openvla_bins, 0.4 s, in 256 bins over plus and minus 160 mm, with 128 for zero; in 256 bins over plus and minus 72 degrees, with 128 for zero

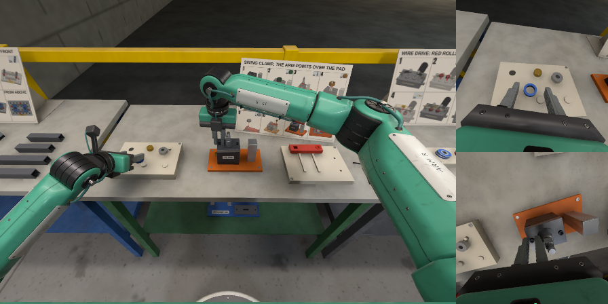R -30 -39 660, 0 70 71, 99 8 -8, 14. L -326 12 650, 13 -16 98, 99 12 -12, 54. Base. Head 0 46. Camera 1374, 0 -69 -72

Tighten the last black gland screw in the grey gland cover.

128 128 128 128 128 129 0 128 128 128 128 128 128 124 128 128 128 128 128
